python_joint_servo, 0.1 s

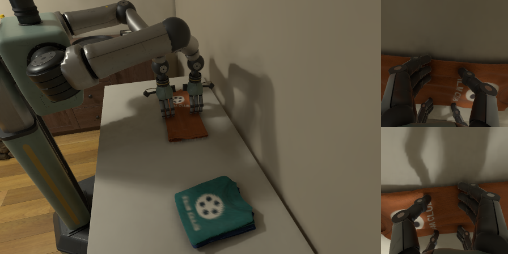R joints 104 12 -127 78 -61 22 -97, 593 -108 25, -5 0 -100, -30 -95 2, 54, tips 0 -37 145, 23 35 147, 0 35 147, -23 36 146. L joints 98 1 -109 95 -69 4 76, 462 -68 26, 3 -4 -100, 31 95 -3, 54, tips 0 37 145, 23 -35 147, 0 -35 147, -23 -35 147. Torso joints 635. Base. Camera 105 -899 666, 39 66 -64, 86 -52 -1
right.servo_j([1.817, 0.216, -2.209, 1.364, -1.065, 0.391, -1.684])
right.gripper.move(0.054)
right.move_thumb(0.000, -0.037, 0.145)
right.move_index(0.023, 0.035, 0.147)
right.move_middle(0.000, 0.035, 0.147)
right.move_ring(-0.023, 0.036, 0.146)
left.servo_j([1.705, 0.015, -1.898, 1.649, -1.201, 0.069, 1.320])
left.gripper.move(0.054)
left.move_thumb(0.000, 0.037, 0.145)
left.move_index(0.023, -0.035, 0.147)
left.move_middle(0.000, -0.035, 0.147)
left.move_ring(-0.023, -0.035, 0.147)
torso.move(0.635)
base.move(0.000, 0.000, 0.000)

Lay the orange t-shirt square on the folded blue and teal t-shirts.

right.servo_j([1.803, 0.218, -2.197, 1.361, -1.075, 0.370, -1.690])
right.gripper.move(0.055)
right.move_middle(0.000, 0.036, 0.147)
left.servo_j([1.698, 0.014, -1.903, 1.646, -1.196, 0.063, 1.317])
left.gripper.move(0.055)
left.move_middle(0.000, -0.036, 0.147)
left.move_ring(-0.023, -0.036, 0.147)
